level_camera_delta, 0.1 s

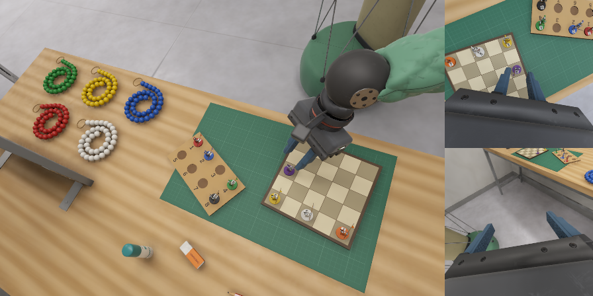R -127 463 909, 41 52 -75, -85 -9 -52, 110. L 56 534 215, -40 90 -20, -46 0 89, 33. Camera 607, -17 89 42, 98 19 0

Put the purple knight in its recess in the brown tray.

R500500501500500500500 L500505500500500500500
